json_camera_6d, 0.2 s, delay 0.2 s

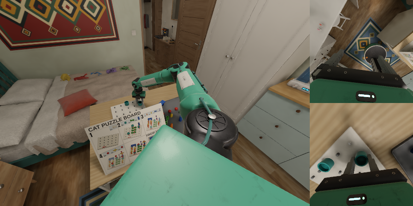R -138 -5 956, -1 73 69, 100 7 -6, 39. L -644 314 27, 0 73 68, 57 -56 60, 110. Base. Head -55 43. Camera 696, 0 -73 -68
{"right": {"position": [-0.138, -0.005, 0.956], "rotation": [0.088, -0.683, 0.726, 0.996, 0.069, -0.056], "gripper": 0.039}, "left": {"position": [-0.644, 0.314, 0.027], "rotation": [-0.820, -0.392, 0.418, 0.572, -0.560, 0.599], "gripper": 0.110}, "base": [0.000, 0.000, 0.000], "head": [-0.961, 0.751]}

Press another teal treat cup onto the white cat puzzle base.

{"right": {"position": [-0.138, 0.001, 0.961], "rotation": [0.088, -0.683, 0.725, 0.996, 0.069, -0.056], "gripper": 0.029}, "left": {"position": [-0.644, 0.314, 0.027], "rotation": [-0.820, -0.392, 0.417, 0.572, -0.560, 0.598], "gripper": 0.110}, "base": [0.000, 0.000, 0.000], "head": [-0.961, 0.751]}
